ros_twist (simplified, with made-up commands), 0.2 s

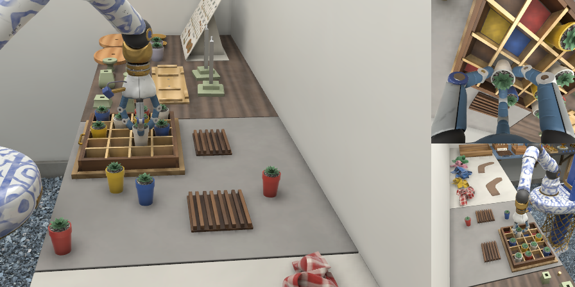R 434 338 90, -1 0 -100, -4 100 0, 39, tips 0 -28 146, 23 13 146, -24 14 146. Base. Camera 477 -896 639, 12 89 -44, 99 -12 2

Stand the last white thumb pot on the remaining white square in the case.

twist: {linear: {x: 0.001, y: 0.001, z: -0.078}, angular: {x: 0.00, y: 0.00, z: 0.00}}
gripper: {position: 0.024}
thumb: {thumb_x: 0.000, thumb_y: 0.000, thumb_z: 0.000}
index: {index_x: 0.000, index_y: 0.000, index_z: 0.000}
middle: {middle_x: 0.000, middle_y: 0.000, middle_z: 0.000}
cmd_vel: {linear: {x: 0.000, y: 0.000}, angular: {z: 0.00}}
